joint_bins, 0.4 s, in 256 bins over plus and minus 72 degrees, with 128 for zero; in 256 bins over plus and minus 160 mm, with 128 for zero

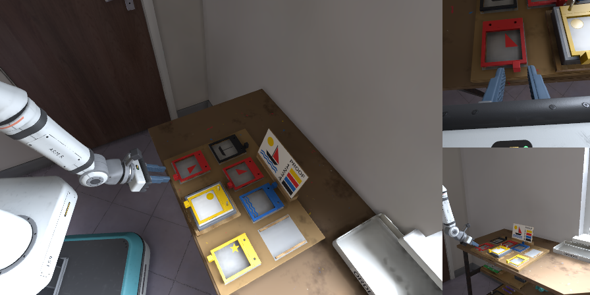R joints -26 25 145 3 -37 -1, 482 201 846, 68 30 -67, 40 -92 0, 33. Torso joints 437. Base. Camera 657 -212 1548, 3 59 -81, 100 -5 0

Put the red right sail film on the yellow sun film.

128 139 121 127 124 128 76 128 128 128 128
